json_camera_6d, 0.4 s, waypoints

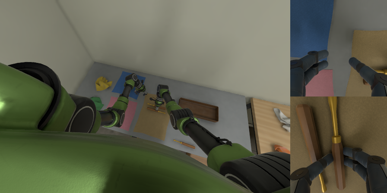R 119 95 1025, 0 41 91, 30 -87 39, 15, tips 0 -17 145, 12 15 146, -12 15 146. L -40 -25 1025, 0 41 91, 95 28 -12, 39, tips 0 29 146, 12 -28 147, -12 -27 146. Base. Head 18 66. Camera 1793, 0 -41 -91
{"right": {"position": [0.119, 0.095, 1.025], "rotation": [-0.954, -0.273, 0.123, 0.300, -0.870, 0.392], "gripper": 0.015, "thumb": [0.000, -0.017, 0.145], "index": [0.012, 0.015, 0.146], "middle": [-0.012, 0.015, 0.146]}, "left": {"position": [-0.040, -0.025, 1.025], "rotation": [0.305, -0.866, 0.396, 0.952, 0.279, -0.124], "gripper": 0.039, "thumb": [0.000, 0.029, 0.146], "index": [0.012, -0.028, 0.147], "middle": [-0.012, -0.027, 0.146]}, "base": [0.000, 0.000, 0.000], "head": [0.310, 1.145]}

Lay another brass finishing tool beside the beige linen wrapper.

{"right": {"position": [0.119, 0.094, 1.025], "rotation": [-0.954, -0.273, 0.123, 0.300, -0.870, 0.392], "gripper": 0.016, "thumb": [0.000, -0.019, 0.145], "index": [0.012, 0.016, 0.146], "middle": [-0.012, 0.016, 0.146]}, "left": {"position": [-0.040, -0.025, 1.025], "rotation": [0.305, -0.866, 0.396, 0.952, 0.278, -0.124], "gripper": 0.040, "thumb": [0.000, 0.029, 0.146], "index": [0.012, -0.028, 0.146], "middle": [-0.012, -0.027, 0.146]}, "base": [0.000, 0.000, 0.000], "head": [0.310, 1.145]}
